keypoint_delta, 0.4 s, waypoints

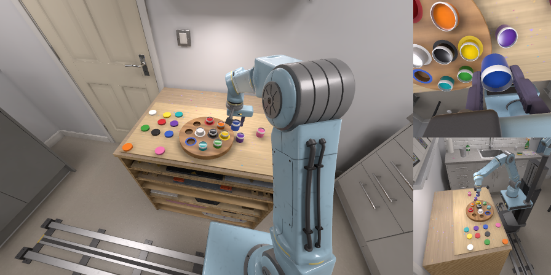R 113 445 509, 1 100 0, 99 -1 -10, 38. Base. Camera 582, 0 73 69, 100 0 0

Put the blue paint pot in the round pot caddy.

R335516482510500499491500501
